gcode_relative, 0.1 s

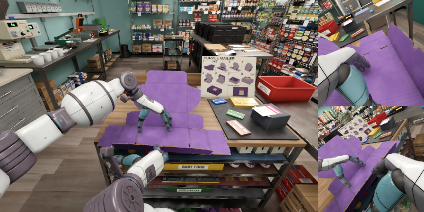R 596 72 96, 75 42 -51, 41 -90 -13, 119, tips 22 -14 152, 29 130 154, 6 131 154. L 807 24 33, -14 -1 -99, -8 100 0, 118, tips 26 8 152, 30 -130 154, 4 -131 156. Base. Head 0 31. Camera 227 1 513, 85 0 -52, 0 -100 0

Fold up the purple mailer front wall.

T1 G91 G1 X10.5 Y-13.9 Z11.6 A1.3 B2.2 C2.5 S119.0
T2 G91 G1 X-4.4 Y-0.3 Z4.3 A0.1 B1.2 C3.4 S118.5
T2 M100 (thumb) -1.0 1.1 -0.3
T2 M100 (middle) 1.3 0.3 -0.7
